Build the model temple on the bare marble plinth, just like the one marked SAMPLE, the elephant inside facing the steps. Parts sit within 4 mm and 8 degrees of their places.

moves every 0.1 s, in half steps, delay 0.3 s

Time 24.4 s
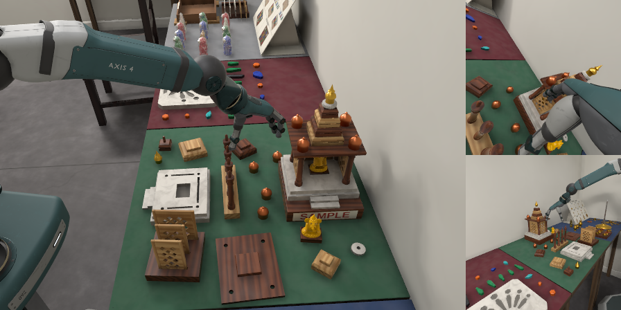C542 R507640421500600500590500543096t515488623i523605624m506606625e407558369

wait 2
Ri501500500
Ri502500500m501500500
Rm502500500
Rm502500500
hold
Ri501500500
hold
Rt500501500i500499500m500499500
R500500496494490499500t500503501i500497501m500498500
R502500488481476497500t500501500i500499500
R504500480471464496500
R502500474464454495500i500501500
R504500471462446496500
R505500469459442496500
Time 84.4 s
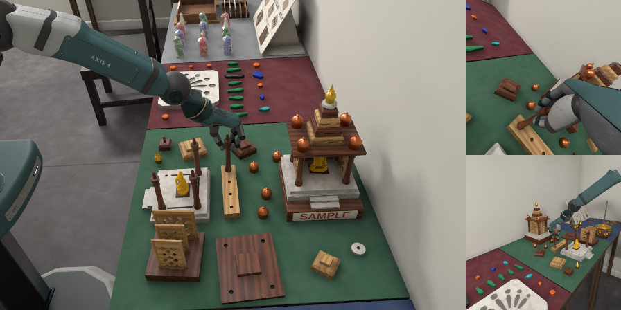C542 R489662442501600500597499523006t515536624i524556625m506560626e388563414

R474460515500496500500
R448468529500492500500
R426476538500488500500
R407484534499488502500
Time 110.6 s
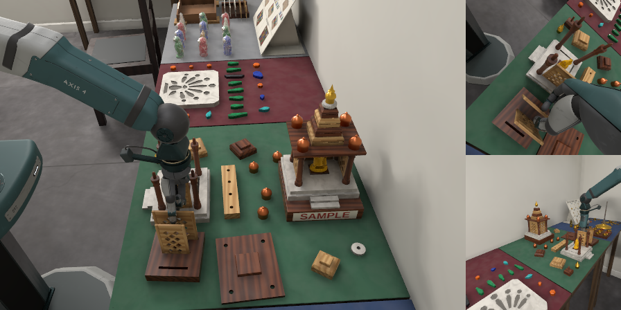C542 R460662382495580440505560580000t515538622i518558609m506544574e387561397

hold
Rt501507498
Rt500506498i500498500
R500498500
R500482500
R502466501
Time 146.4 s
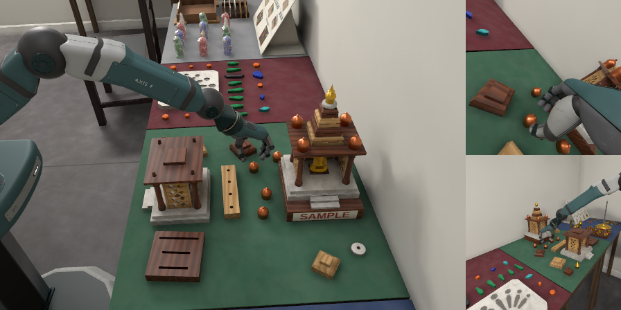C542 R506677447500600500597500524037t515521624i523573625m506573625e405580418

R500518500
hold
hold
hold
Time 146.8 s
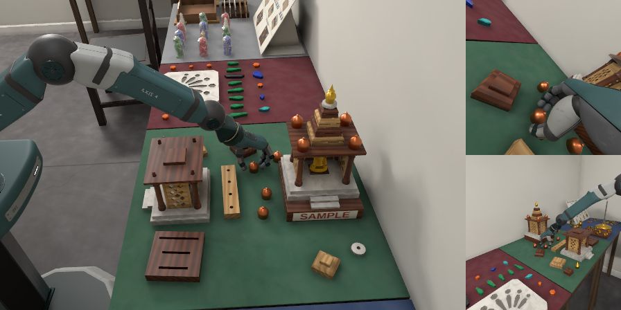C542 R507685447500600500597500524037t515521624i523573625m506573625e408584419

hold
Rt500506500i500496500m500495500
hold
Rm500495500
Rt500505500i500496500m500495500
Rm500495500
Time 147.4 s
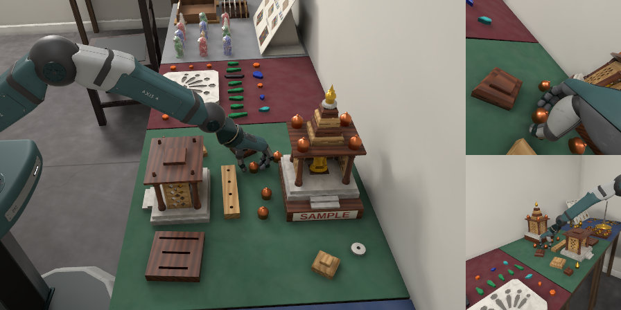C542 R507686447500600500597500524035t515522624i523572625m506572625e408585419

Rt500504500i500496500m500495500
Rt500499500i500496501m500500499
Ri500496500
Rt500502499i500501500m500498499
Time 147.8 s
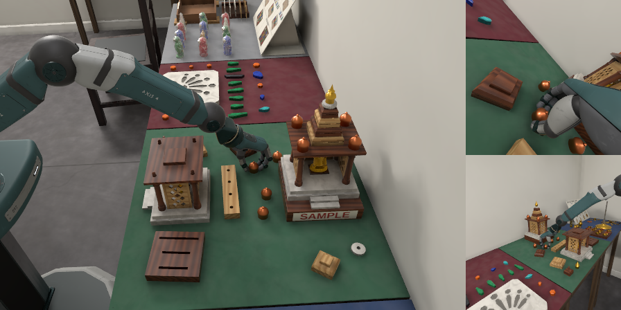C542 R507686447500600500597500524023t515528625i523567625m506566626e408585419

Rt501508498i500500499m500495499
hold
Rt501506499
Rt500505499i500498500
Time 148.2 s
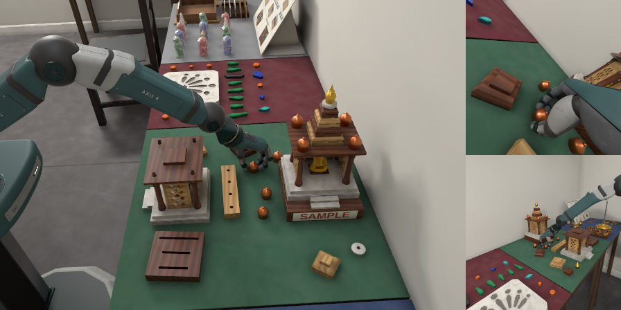C542 R507686447500600500597500524023t515527625i524564626m506566625e408585419

hold
hold
R500478500
R499454497
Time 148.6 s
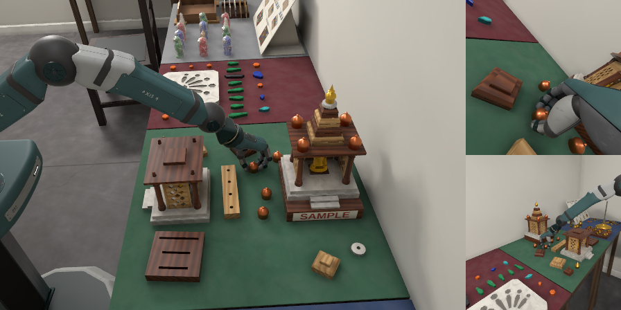C542 R507686447500600500597500524021t515528624i524565625m506565625e408585419

R497424496
R495408493t500506499
R493394487500502500500t500507499
R488392480m500495498
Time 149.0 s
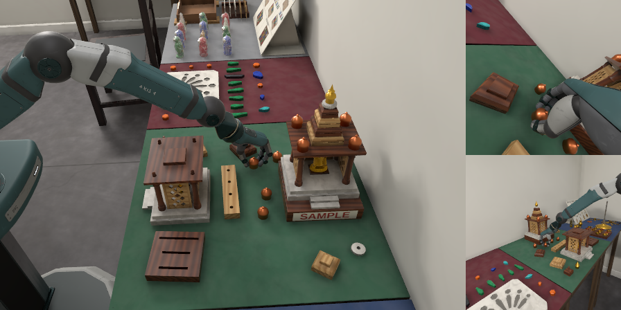C542 R506680446500600500597500524021t515528624i524565625m506565625e407582418

R480396469499504502500
R473404461499506502500i499498499
R464418449500508500500
R455432440500510500500
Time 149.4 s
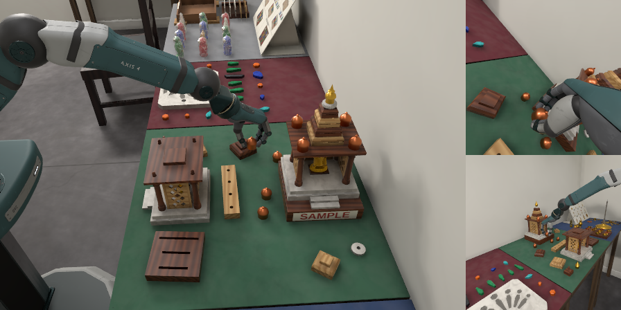C542 R505658443501600500597499522021t515529625i524565626m506565625e399573416

R444452430499510502500
R437470423499512502500
R427488420499512502500
R422498420499514502500
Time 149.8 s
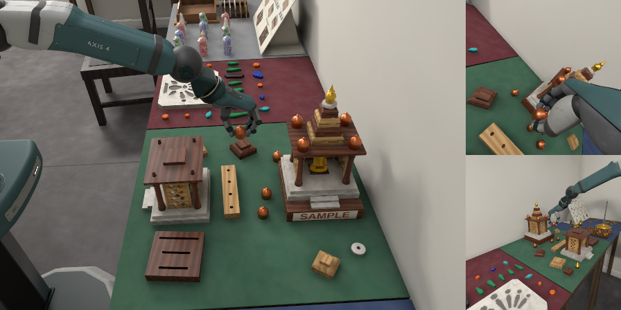C542 R496642432501600500599499516021t515529625i523565625m506565625e387562411

R420506424499514502500
R426510431499512502500
R440516448499510502500
R460520465499506502500
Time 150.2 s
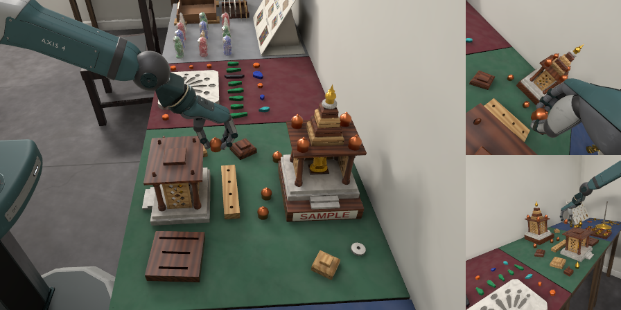C542 R481640416500600500600500507021t515529625i523565625m506565625e373553405

R481516481499504502500
hold
hold
hold
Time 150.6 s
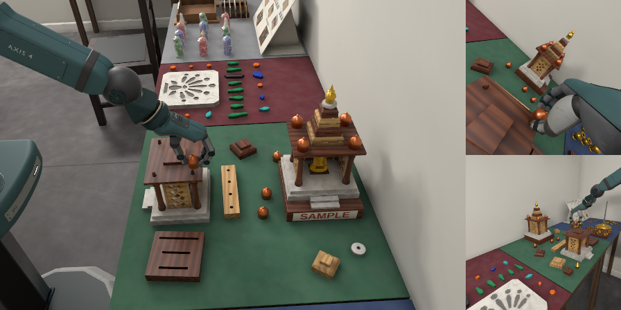C542 R470644407500600500600500501021t515529625i523565625m506565625e363550402

hold
R497502501496494500500
R495508504491488500500
R497514505494490499500
R499516502t499507498
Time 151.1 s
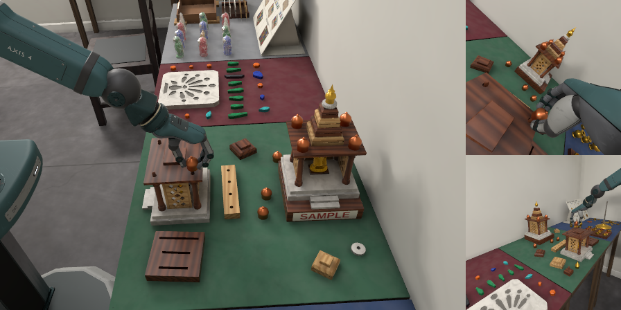C542 R470644407500600500600500501021t515529625i523565625m506565625e363550402

R500520500
R500520500
R500514500
hold
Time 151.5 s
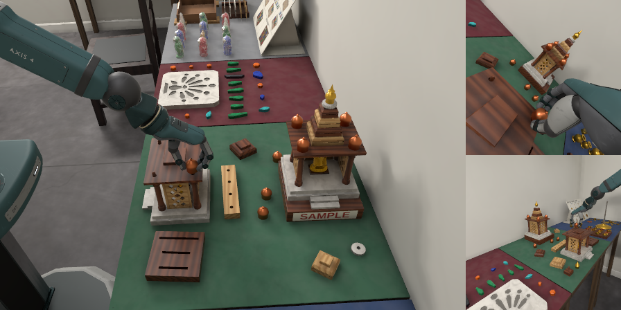C542 R469647407500600496600500507021t515529625i523565625m506565625e364550402

hold
hold
hold
R500500500t500503499i500499500m500497499
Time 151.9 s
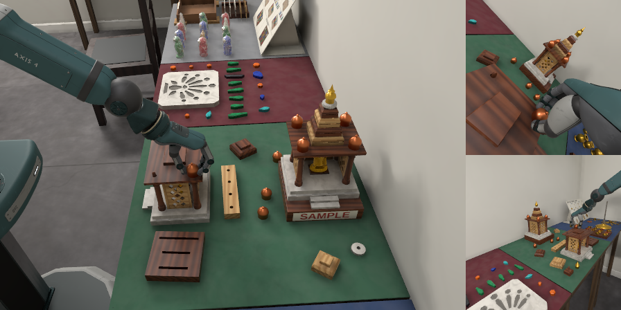C542 R469649407500600496600500507021t515529624i523564625m506565625e365550402

Rt500501500i500500501m500499500
Rt500498500i500502500m500502500
Rt500496500i500505500m500505500
Rt500494500i500507500m500507500
Ri500505500
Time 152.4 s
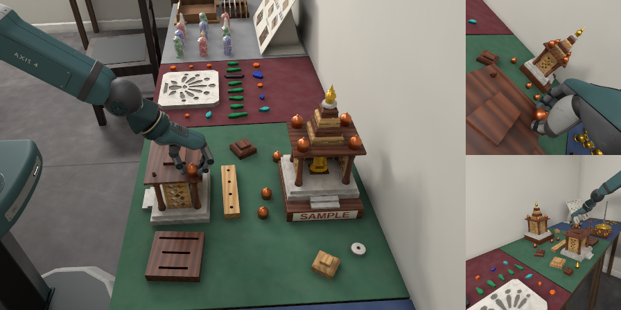C542 R469649407500600496600500507022t515528624i523565625m506565625e366550402

hold
hold
hold
hold
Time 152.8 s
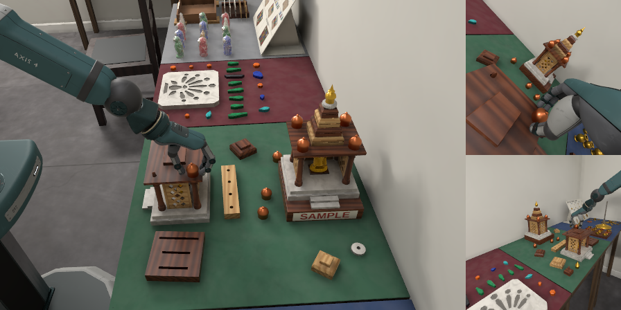C542 R469649407500600496600500507033t515523625i523571625m507571626e365550402

hold
R500478500
R503456504
R509442516500496500500
R521444534500494500500
R537462558502490501500
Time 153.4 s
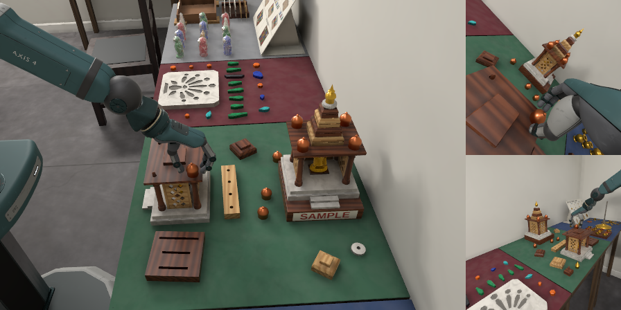C542 R469647407500600496600500507035t515522625i523571625m507572626e365550402

R549482578502486501500
R560494588502486501500
R565498591503486499500
R573500589503488499500
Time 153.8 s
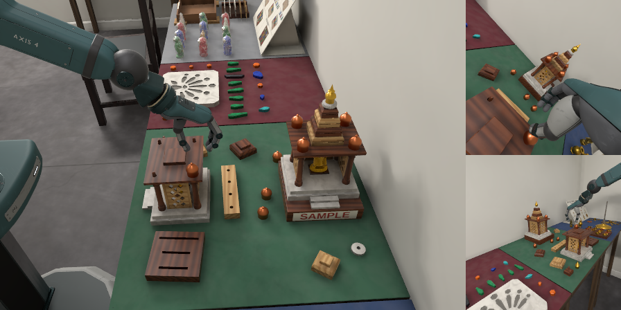C542 R475637416500600497599500512035t515522625i523571625m507572626e364550403

R578502584503490499500
R583508578503492499500
R587514571504494497500
R589526563
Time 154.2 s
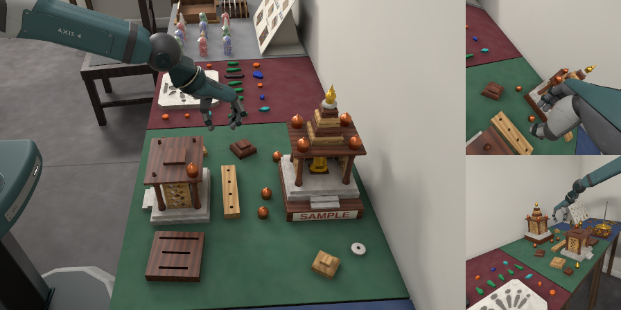C542 R489636434500600498598501522035t515522625i523571625m507572626e377556409

R587538553503498499500
R579552544
R566564537502498496500
R552576530m500499500
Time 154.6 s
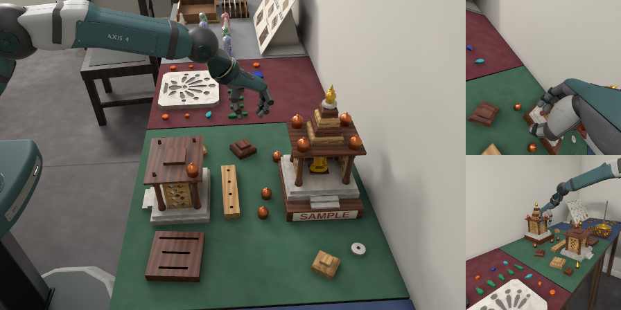C542 R507640448500600499597501525035t515522625i523571625m507572626e394568415

R544586523
R532596517
R521598511
R511580506501500498500
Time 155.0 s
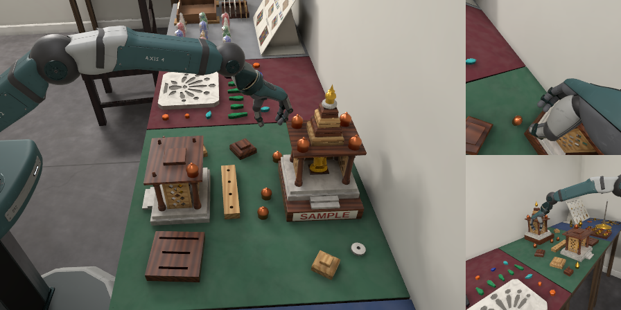C542 R520654456500600500596500527035t515521625i523571625m507572626e408585421

R505558503
R502530501
R500510500
hold
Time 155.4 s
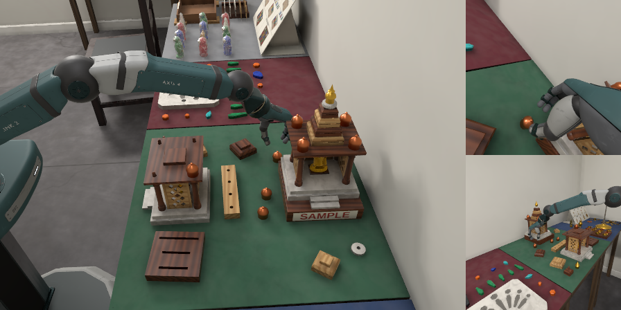C542 R524672458500600500596500527035t515521625i523571625m507572626e414598423

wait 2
R500500500
R501504498
R506512494499502502500
R506526494
R504546497
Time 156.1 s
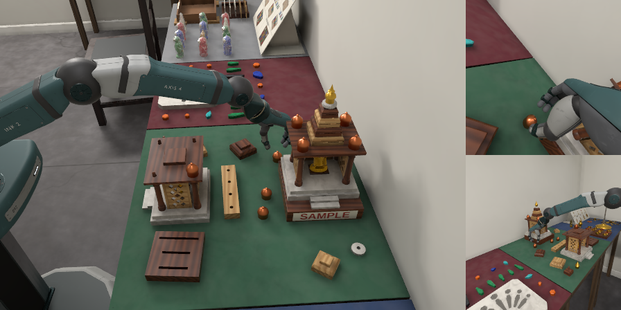C542 R524675458501600500596499527035t515521625i523571625m507572626e415599423

R500550500500500500500
R500542500
R500524500
hold
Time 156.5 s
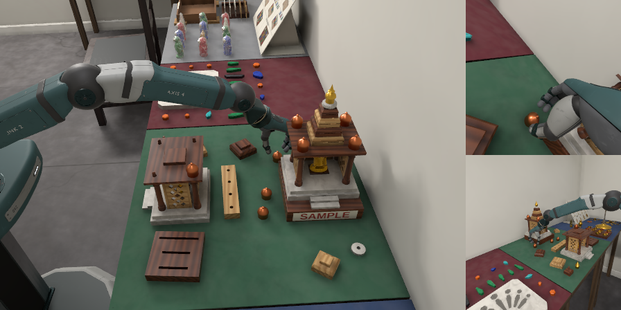C542 R525680457500600500597500526035t515521625i523571625m507572626e416603423

hold
hold
R500500500
Rt500506500i500495500m500494500
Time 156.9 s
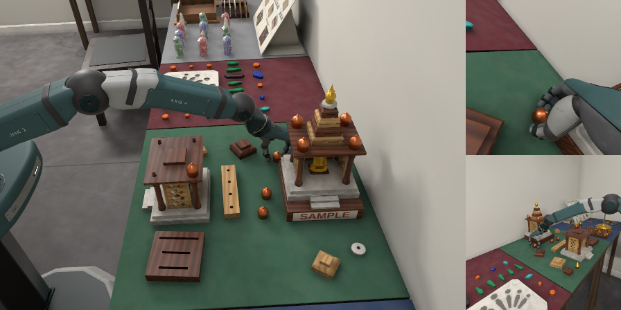C542 R525686457500600500597500526035t515521625i523571625m507572626e417606423

hold
Rt500506500i500495500m500494500
Rt500505500i500495500m500494500
Rt500505500i500495500m500499500
Rt500500499i500495500m500500499
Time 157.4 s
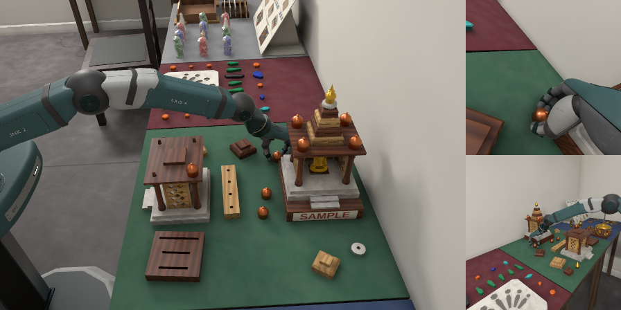C542 R525686457500600500597500526026t515526625i523567625m507567626e417606423

Rt500503499i500499500m500497499
Rt501507498i500498499m500494498
Rt501507499i500499499m500495499
hold
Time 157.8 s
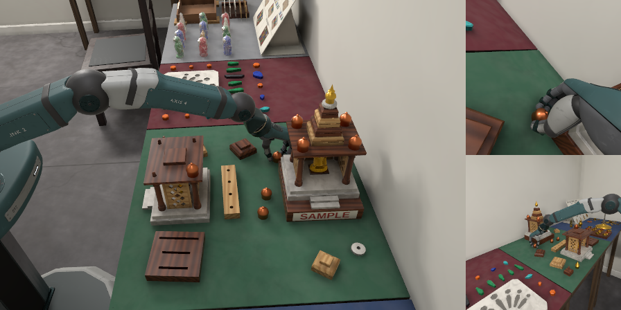C542 R525686457500600500597500526022t515527625i524563626m507566626e417606423

hold
hold
R500480500
R498458499
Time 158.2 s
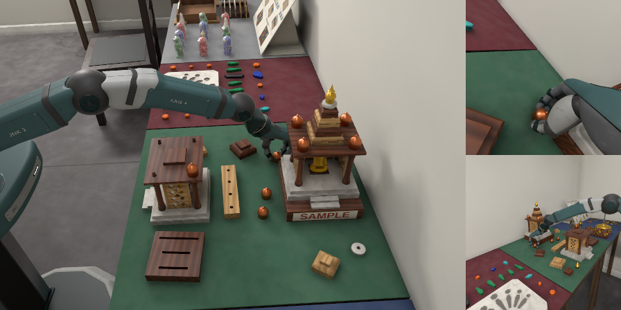C542 R525686457500600500597500526020t515528625i524564625m507564626e417606423

R496432498i499498499
R496414495
R490402493t500507498i500497499m499495498
R482398491
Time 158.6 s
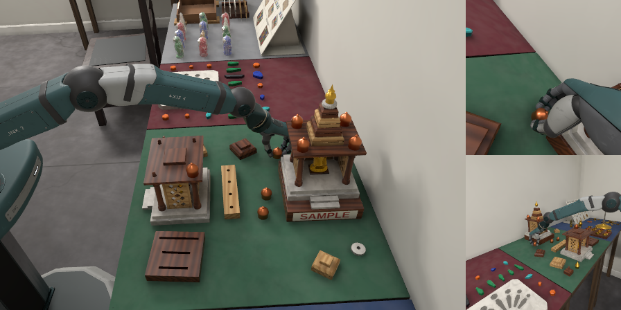C542 R525681457500600500597500526020t516529625i524564625m507565626e416604423

R473400488
R463404485
R449416480
R438428476499502502500
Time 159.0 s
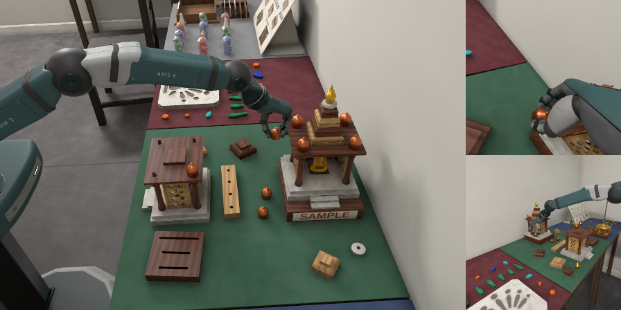C542 R522661456500600500597500526020t516529624i524563625m506565626e412593422

R426444472
R417458469
R410476466
R403490465499502502500
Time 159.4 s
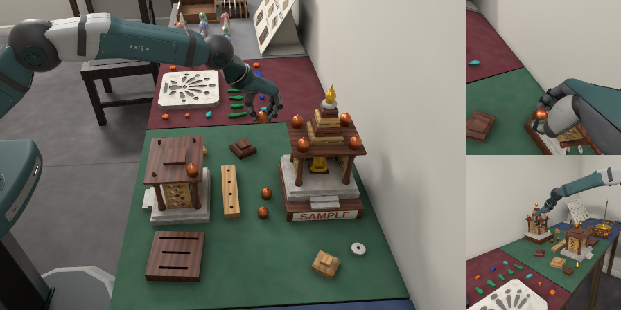C542 R511644451500600500597500525020t516529624i524563625m506565626e402576418

R402498464
R402502466499502502500
R404506467
R412510469501502503500t499506499i499497500
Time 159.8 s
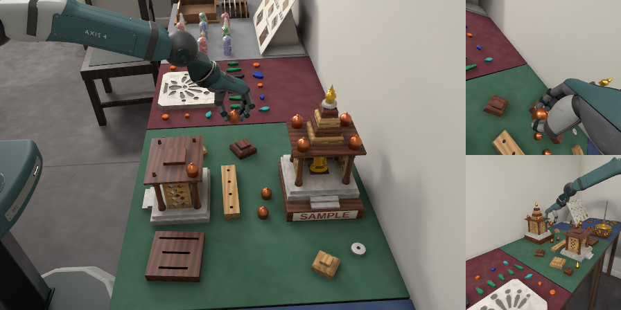C542 R492640444500600500597500525020t516529624i524563625m506565626e385561414

R433516476
R456518486
R479514493499500502500
hold
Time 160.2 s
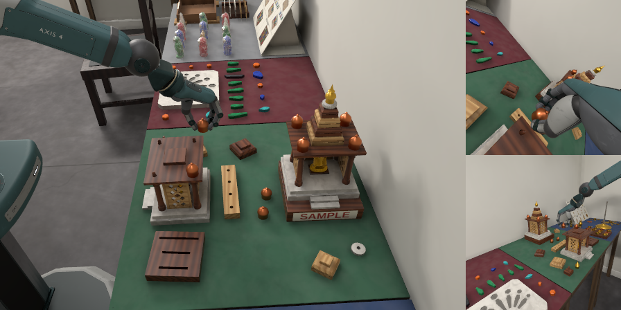C542 R472641437500600500597500523020t515529624i524563625m506564626e369552409

hold
hold
hold
R495504504501498494500
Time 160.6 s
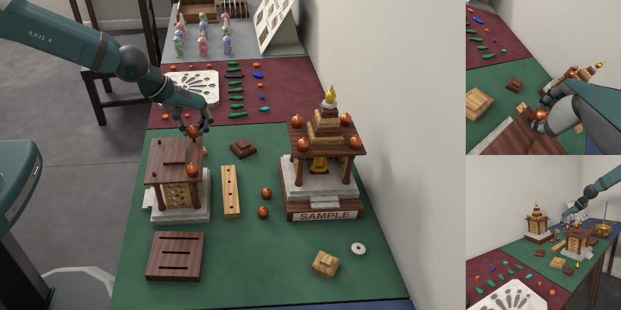C542 R468643436500600500597500523020t515529624i524563625m506564626e365550408

R494510508501494485500
R494516508
R498518504
R502520501
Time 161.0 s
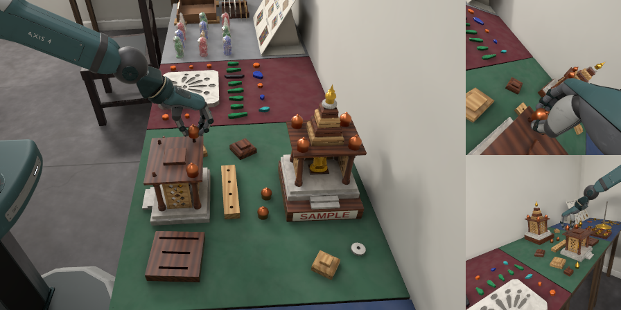C542 R468644437502600500597498524020t515529624i524563625m506564626e365550408

R500520500
R497514501
hold
hold
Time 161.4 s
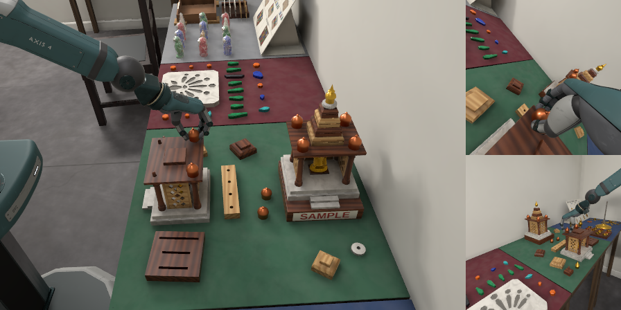C542 R468648437506600500597494526020t515529624i524563625m506564626e365550408

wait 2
Rt500505499m501496499
Rt500502500i500499500m500499500
Rt500499500i500501500m500501500
Rt500497500i500503500m499503500
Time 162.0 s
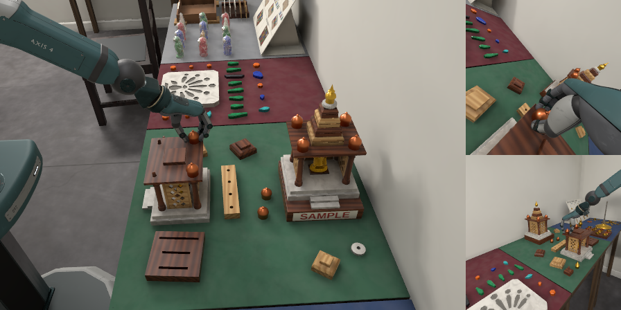C542 R468649438506600500597494526020t515529624i524563625m506564626e366551409

Rt500495500i500505500m500505500
Rt500493500i500508500m500507499
Rt501496500m500505499
hold
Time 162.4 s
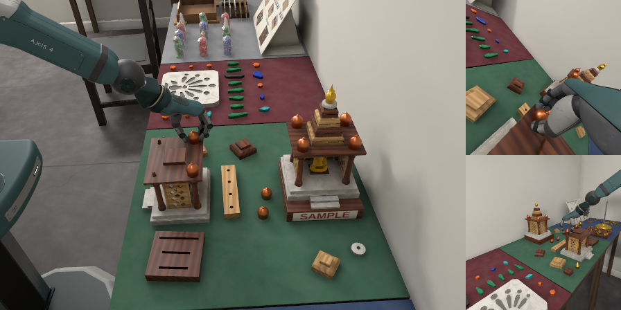C542 R468649438506600500597494526023t514527625i524564626m506566626e366551409

hold
Rm501499500
hold
hold
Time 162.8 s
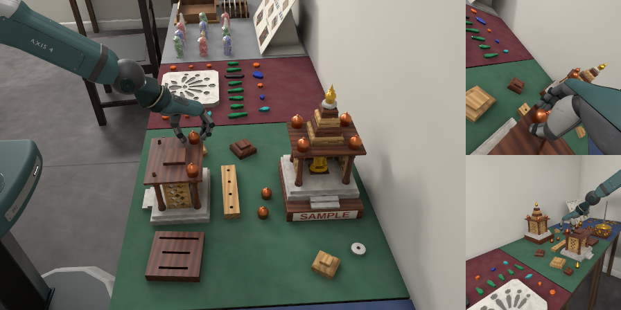C542 R468649438506600500597494526035t515522625i524572626m506572625e366551409

hold
R501480498
R503458495500502500500
R507444486504510502500
R514444473508518506500
R526462459510524510500
R535482446510528512500
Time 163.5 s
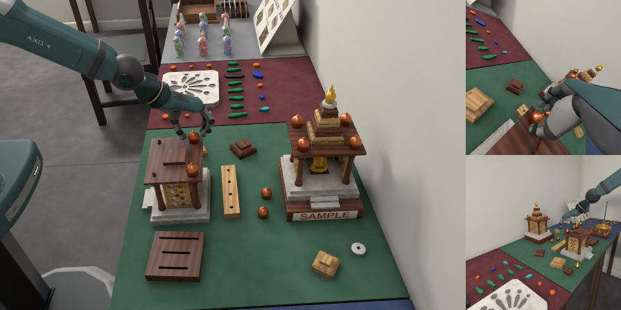C542 R468645437506600500597494525035t515522625i524572626m507572625e364550408

R550496440510530510500
R561502437510532510500
R575508436510532510500
R585514439511532508500
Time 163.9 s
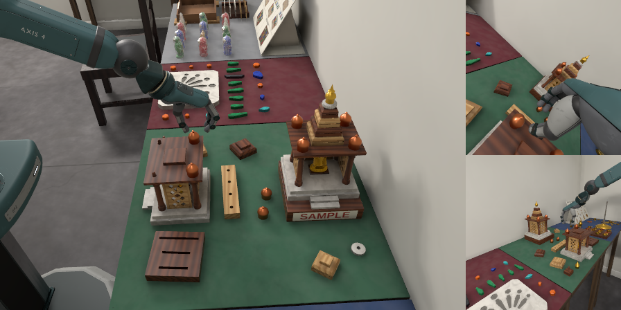C542 R472637430500600506600499509035t515522625i524572626m507572625e364550406

R587526442510528507500
R585538446510526507500
R579552449510524507500
R571566456509524505500
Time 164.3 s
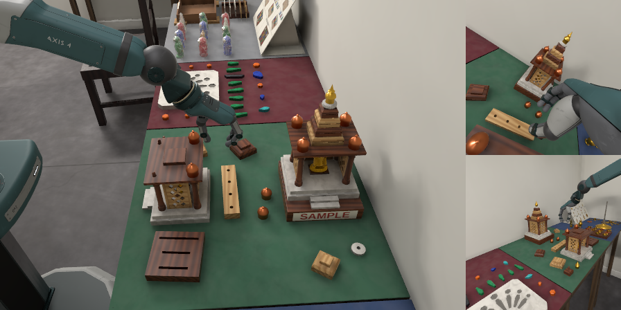C542 R487638418495599515599507486035t515522625i524572626m507572625e378556405

R557578465509522505500
R545588472511522506500
R531592480511522506500
R518590487509518505500
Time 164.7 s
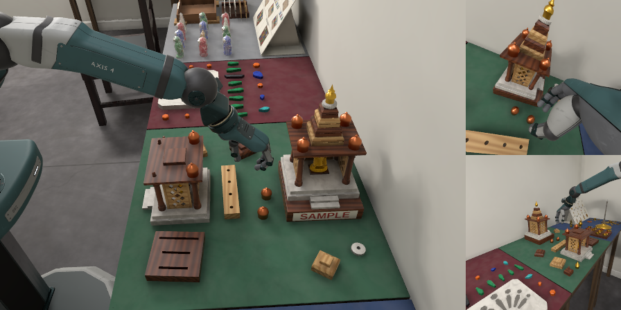C542 R504648409492597523594515469035t515522625i524572626m507572625e395567402

R508574493505510503500
R505554496
R501528498
hold
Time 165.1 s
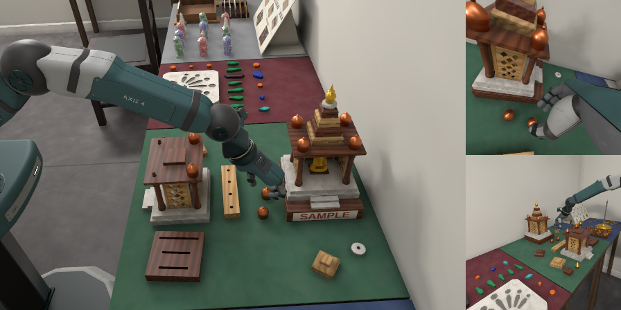C542 R511667405491595531587522457035t515522625i524572626m507572625e406579400

hold
hold
R497506496500502500500
R495514493
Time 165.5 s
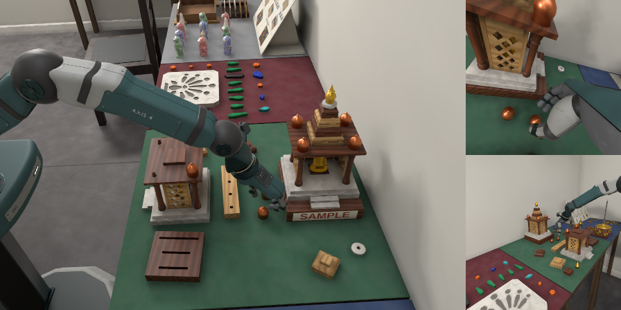C542 R512674405492594532587523455035t515522625i524572626m507572625e409583400

R496530495
R498544499
R500544500
R500532500
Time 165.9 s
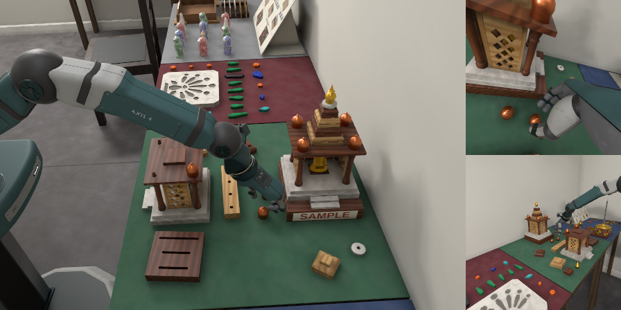C542 R511676404492594532586523455035t515522625i524572626m507572625e409583399

R500516500
R500506500
hold
hold
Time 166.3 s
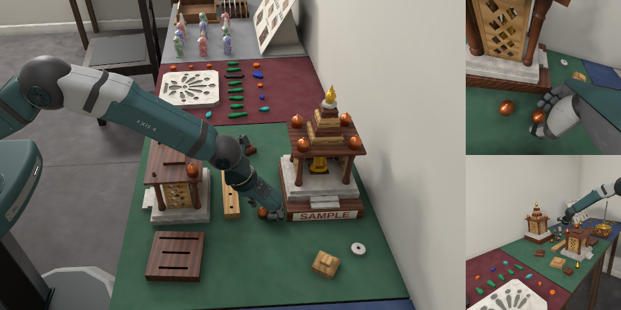C542 R511684404492594532586523455035t515522625i524572626m507572625e411586399

hold
Rt500506500i500494500m500495500
hold
Rt500506500i500494500m500495500
Rt500505500i500494500m499500500
Rt500500499i500494500
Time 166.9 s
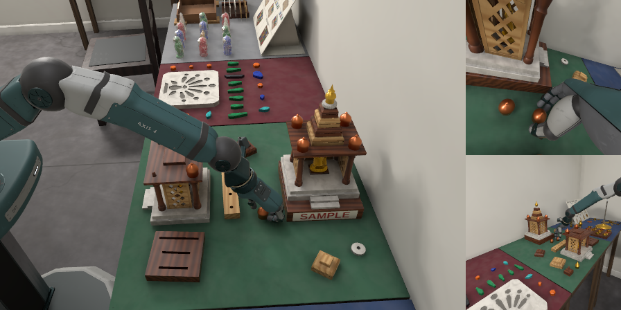C542 R511685404492594532586523455033t515523625i524571626m507571625e411587399

Rt500503499i500498499m500498499
Rt500507498i499498498m500496499
Rt501506499i499499499
Rm500498500
